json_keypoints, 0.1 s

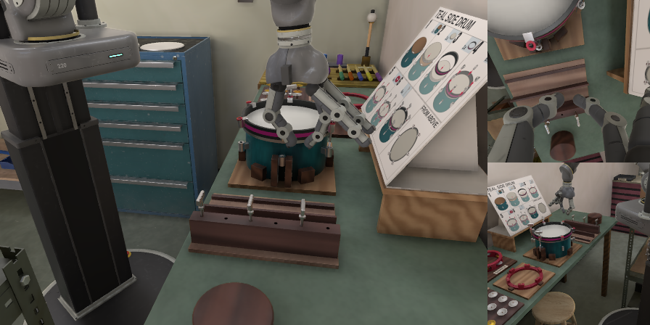R 604 212 179, 11 3 -99, 95 30 11, 15, tips 0 -20 176, 30 125 157, 0 18 178, -30 124 157. Base. Camera 954 -342 468, -59 65 -47, 75 66 -2
{"arm": {"points": [591.1, 207.4, 298.4, 587.6, 206.3, 177.3, 620.4, 216.8, 181.2], "thumb": [0.0, -20.0, 175.8], "index": [30.3, 124.7, 157.0], "middle": [0.0, 17.9, 178.1], "ring": [-30.3, 124.3, 157.2]}, "base": [0.0, 0.0, 0.000]}

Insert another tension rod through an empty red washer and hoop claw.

{"arm": {"points": [625.2, 161.3, 283.3, 621.5, 159.8, 162.1, 653.6, 173.8, 166.1], "index": [30.3, 124.6, 157.2], "middle": [0.0, 18.2, 178.2], "ring": [-30.3, 123.8, 157.6]}, "base": [-0.1, 0.0, 0.000]}
